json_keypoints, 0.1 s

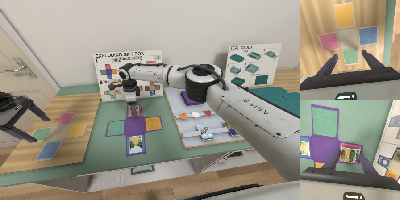R 569 11 16, 1 0 -100, 100 -4 1, 76. L 495 464 53, 0 0 -100, -100 4 0, 100. Base. Head -10 45. Camera 150 -14 508, 70 -12 -71, -17 -98 0
{"right": {"points": [567.8, 10.5, 135.8, 520.9, 12.5, 15.3, 617.0, 8.6, 16.2]}, "left": {"points": [494.9, 464.4, 173.3, 435.0, 466.5, 53.3, 554.9, 462.2, 53.4]}, "base": [0.0, 0.0, 0.000], "head": [-0.175, 0.786]}

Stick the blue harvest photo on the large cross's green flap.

{"right": {"points": [567.6, 10.6, 136.0, 511.8, 13.0, 15.5, 625.9, 8.4, 16.6]}}
